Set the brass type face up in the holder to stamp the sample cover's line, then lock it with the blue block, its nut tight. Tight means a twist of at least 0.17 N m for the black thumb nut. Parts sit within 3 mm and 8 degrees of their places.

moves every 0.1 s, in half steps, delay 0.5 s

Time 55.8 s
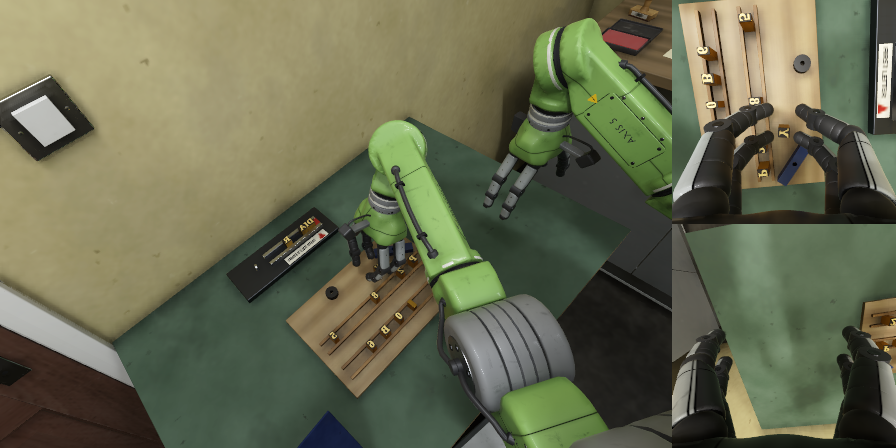C552 R565643372500600500418500443126t518426647i518574647m482574647r482426647e609608315 L492660347475595482441500581023t518520646i518480647m482480646r482520646e527604284

hold
hold
Lt500495500i500505500m500505500r500496500
hold
Lt500495500i500506500m500505500r500495500
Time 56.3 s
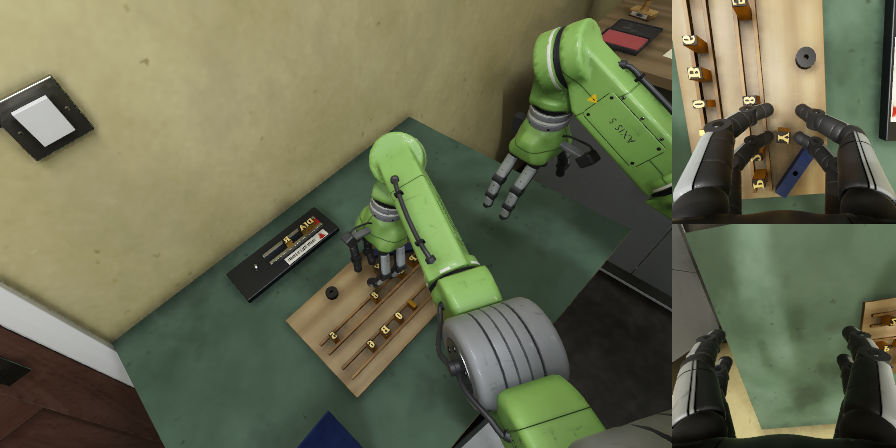C552 R565643372500600500418500443126t518426647i518574647m482574647r482426647e609608315 L492666347475595481440500580023t518520646i518480647m482480646r482520646e527606284

Lt500495500i500506500m500505500r500495500
Lt500495500i500506500m500505500r500495500
Lt500495500i500506500m500500499r500501500
Lt500495500i500506499m500500499r500501499
Lt500495500i500506499
Lt500499500i500501500m500501500r500498500
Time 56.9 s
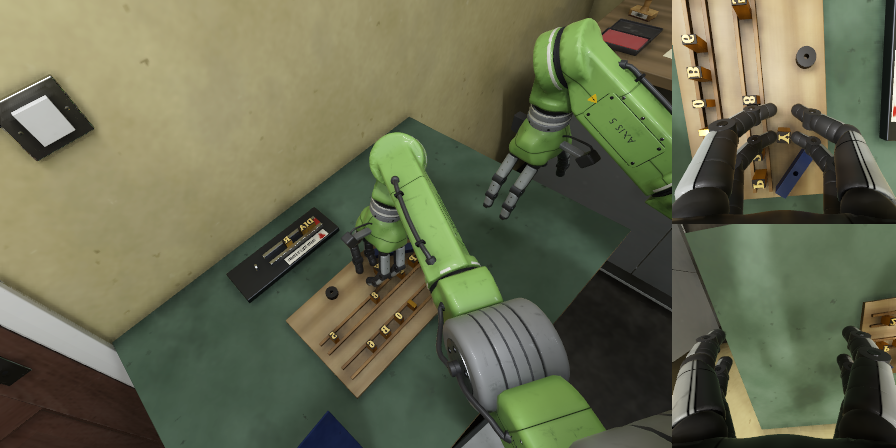C552 R565643372500600500418500443126t518426647i518574647m482574647r482426647e609608315 L492666348475595481440500580014t518515646i518485647m482484647r482516646e527606284

Lt500497498i500506497m500507498r500492498
Lt500493496i500512494m500514495r500485495
Lt500488494i500519490m500520491r500480491
Lt500489494r500480491
Lt500489494
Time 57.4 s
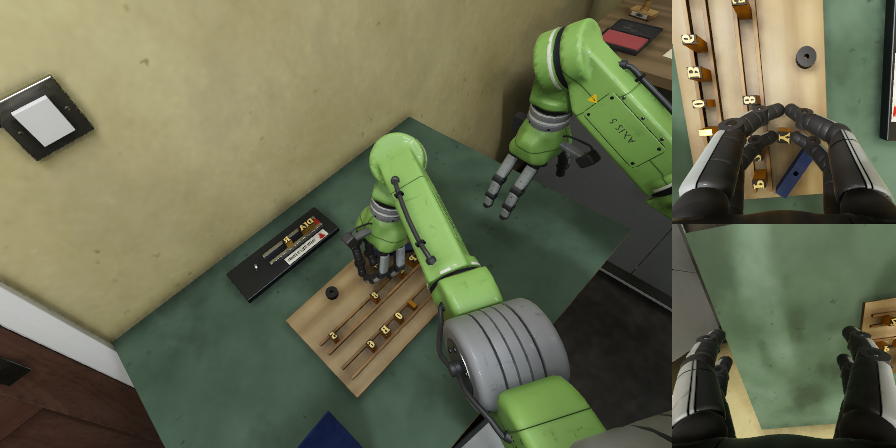C552 R565643372500600500418500443126t518426647i518574647m482574647r482426647e609608315 L492666347475595481440500580000t518508647i518493647m482485647r482517647e527606284

L499494498
L501484497
L497466499
L492448501
L471442508500498500500
L447452517
L416470527498496501500
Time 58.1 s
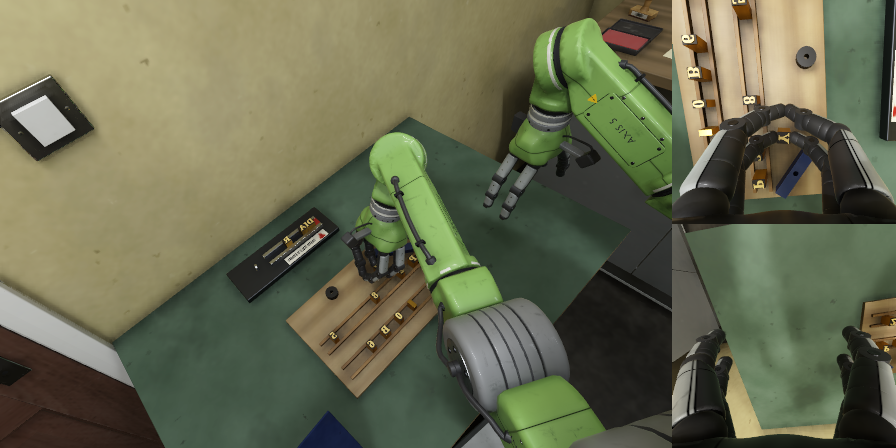C552 R565643372500600500418500443126t518426647i518574647m482574647r482426647e609608315 L492666347475595481440500580000t518506645i518495645m482487646r482514646e527606284

Re498498501 L390486536e443470559
L375496542501496502500
L369500544503494501500
L374504540
L387508535503496501500
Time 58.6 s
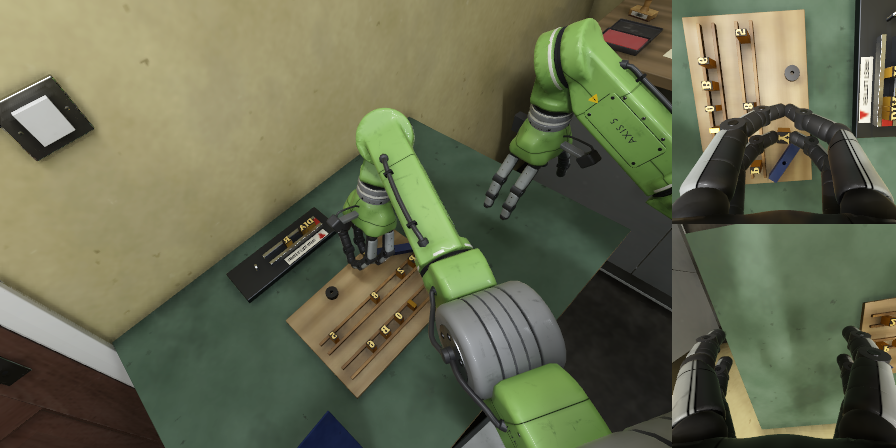C552 R565643372500600500418500443126t518426647i518574647m482574647r482426647e609608315 L486654349475595481439500579000t518506645i518495645m482487646r482514646e524600288

L412512528
L443512519
L472510510505500502500
L491506503
L500502500
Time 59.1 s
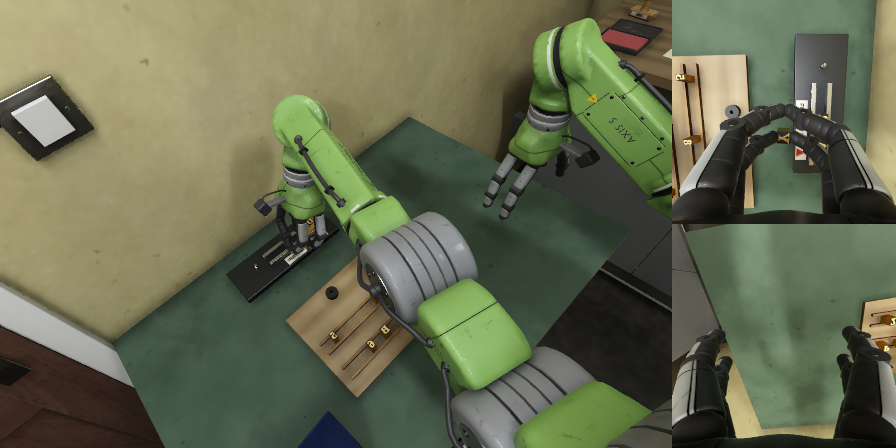C552 R565643372500600500418500443126t518426647i518574647m482574647r482426647e609608314 L454654360477595478436502577000t518506645i518495645m482487646r482514646e505591305

hold
hold
L501510497501498502500
L503522497
L503526497500498500500
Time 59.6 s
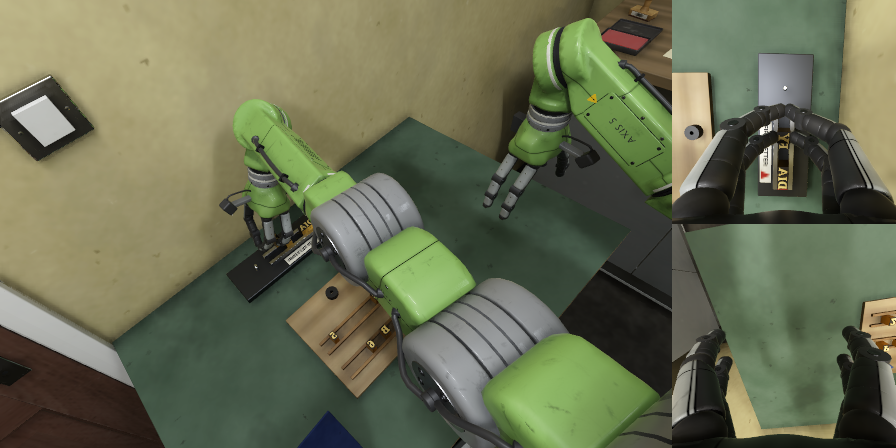C552 R565643372500600500418500443126t518426647i518574647m482574647r482426647e609608314 L440657364477595478434501575000t518506645i518495645m482487646r482514646e496585313

L504524499
L503520497
L503514497
L506506500
L510500505
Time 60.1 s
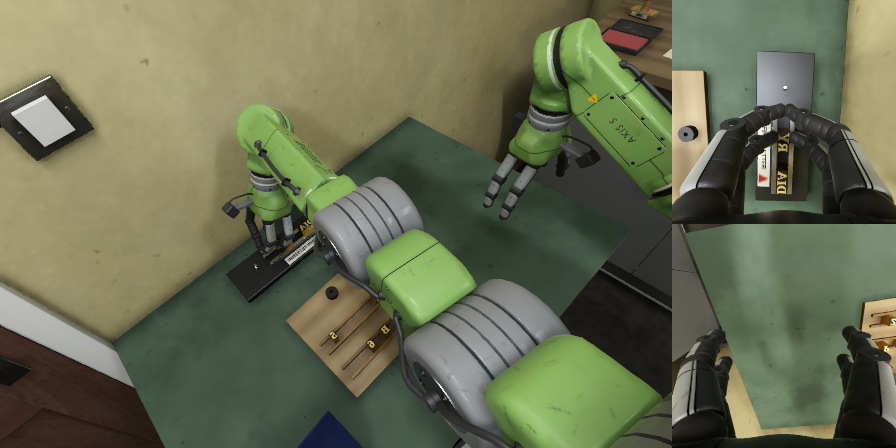C552 R565643372500600500418500443126t518426647i518574647m482574647r482426647e609608314 L440659364476595479434500575000t518506645i518495645m482487646r482514646e496587313

L517498511
L522498513
L524498514
L523498515
L519498512
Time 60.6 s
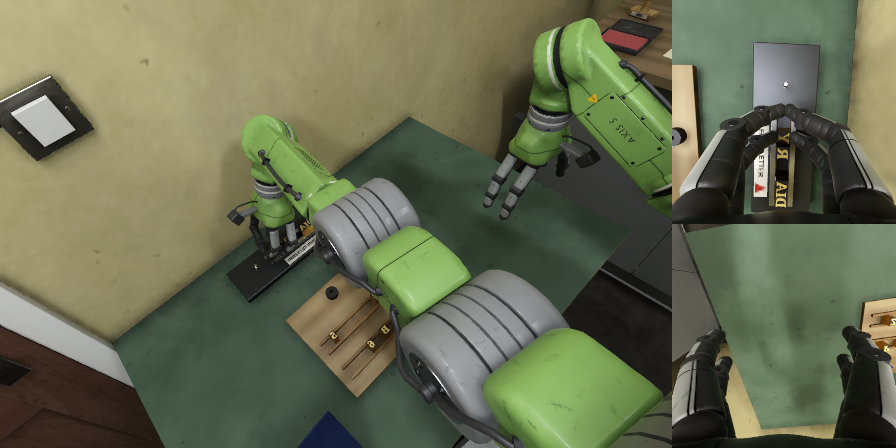C552 R565643372500600500418500443126t518426647i518574647m482574647r482426647e609608314 L441664365476595479433500575000t518506645i518495645m482487646r482514646e495588314

L515498505
L509498501
hold
hold
hold
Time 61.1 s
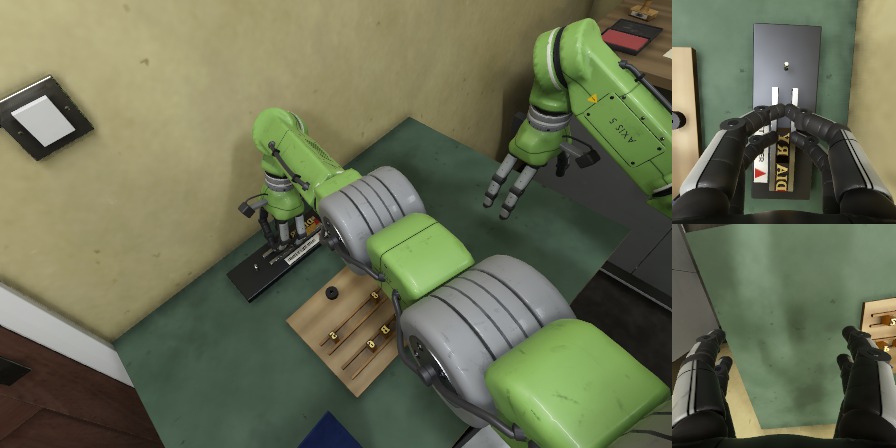C552 R565643372500600500418500443126t518426647i518574647m482574647r482426647e609608314 L445664369476595479433500574000t518506645i518495645m482486646r482514646e497586317

Li500516491r500481492
Lt500495496i500509494m500513494r500487494
Lt500506500i500496499m500502498r500497498
Lt500512501i500486501m500495500r500505500
Lt500512502i500485502m500494501r500506501
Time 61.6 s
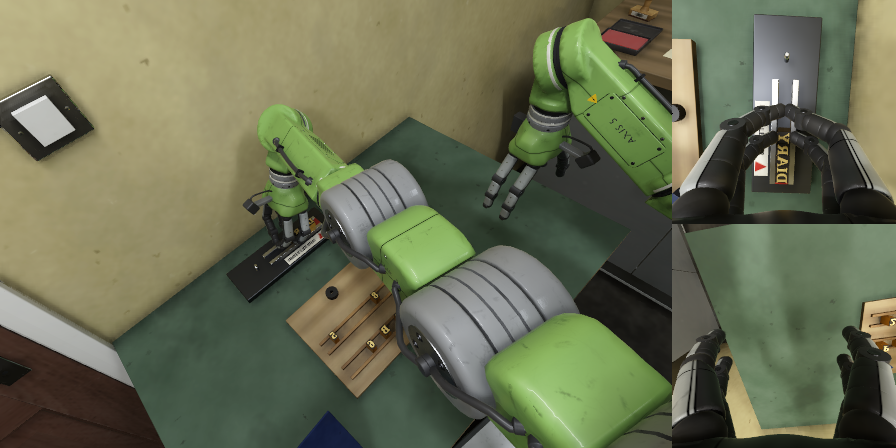C552 R565643372500600500418500443126t518426647i518574647m482574647r482426647e609608314 L447664370476595479433500574000t518506645i518495645m482487646r482514646e498585318

L503498497m500494501r500506501
Lm500495501r500505501
Lr500501500
hold
L501488496m500501500r500499500
L502476495
L513462489e511518483
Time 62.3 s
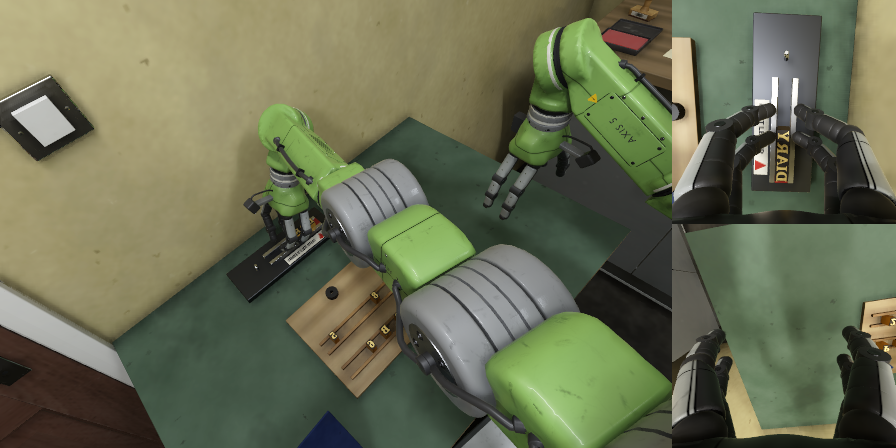C552 R565643372500600500418500443126t518426647i518574647m482574647r482426647e609608314 L447664371476595479433500575021t518519647i518482646m482482646r482519647e498585318

L526456478
L548466463499500503500
L568484447495500504500
L589492433493498505500
L602496424493498505500
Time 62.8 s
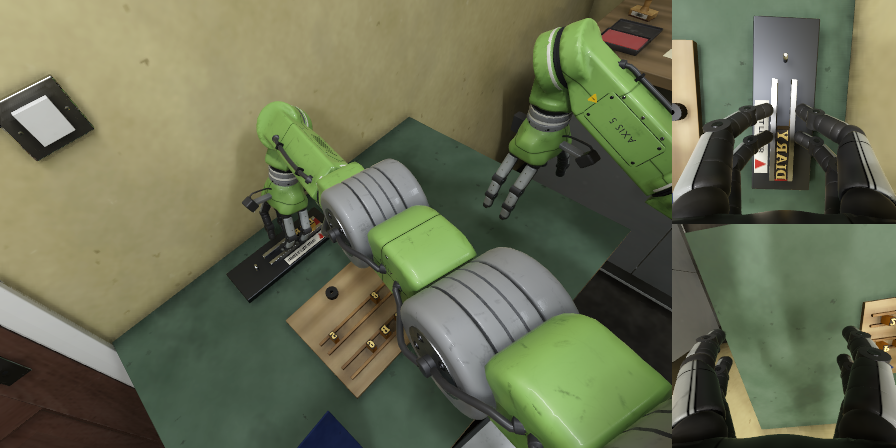C552 R565643372500600500418500443126t518426647i518574647m482574647r482426647e609608314 L447662371476595479433500575024t518520647i518480646m482479647r482520647e498585317

L612500416491498505500
L613502414491498505500
L615502413491498505500
L615504413491498505500
L607510420491498503500
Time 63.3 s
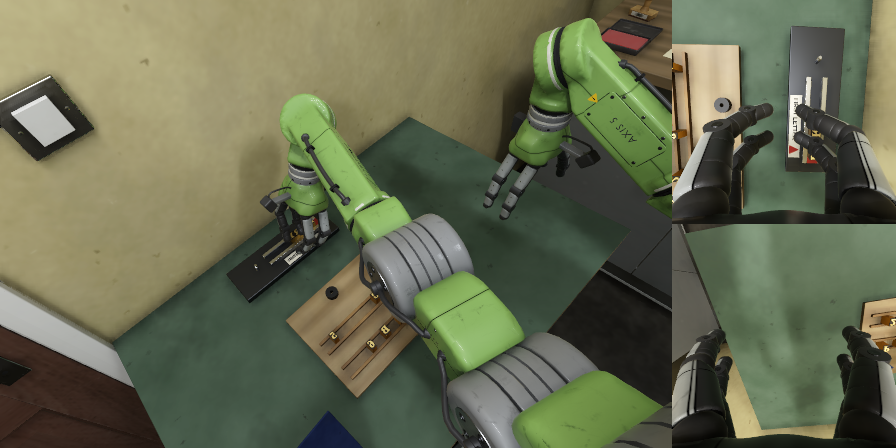C552 R565643372500600500418500443126t518426647i518574647m482574647r482426647e609608314 L461655361474594478433499575024t518520647i518480646m482480647r482520647e510598304

L595516429491498503500
L572518446492498503500
L547516466
L525512482
L510510492
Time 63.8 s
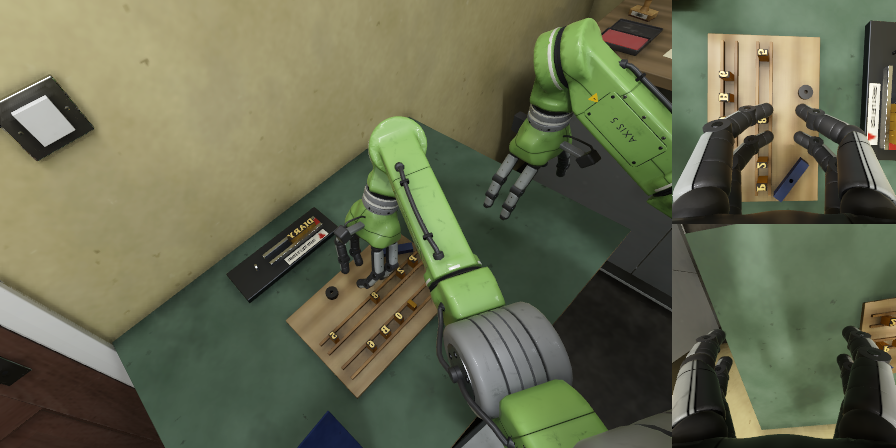C552 R565643372500600500418500443126t518426647i518574647m482574647r482426647e609608314 L490655339468591474433498574024t518520647i518480646m482480647r482520647e528606281

hold
hold
hold
hold
hold
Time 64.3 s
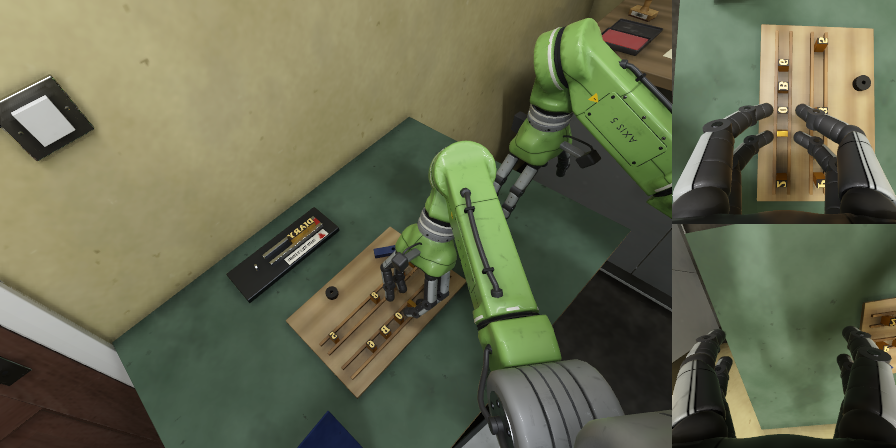C552 R565643372500600500418500443126t518426647i518574647m482574647r482426647e609608315 L507659327466589471433499574024t518520647i518480646m482480647r482520647e534607269

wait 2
L501500497
L501502497
L499516498498502501500
L498528501
L500528500
L500520500
L501512497
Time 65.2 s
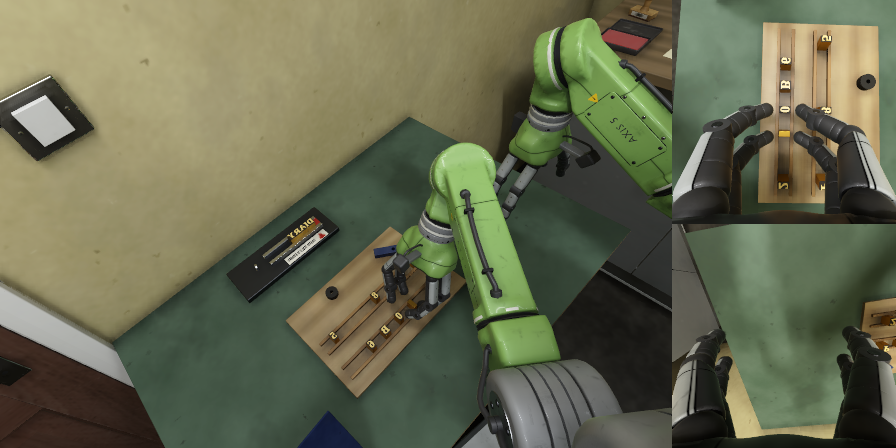C552 R565643372500600500418500443126t518426647i518574647m482574647r482426647e609608314 L507659327467589470432499574024t518520647i518480646m482480647r482520647e534607269

L499506498
hold
hold
Lt500499500m500501500r500499500
Lt500494500i500505500m500505500r500495500
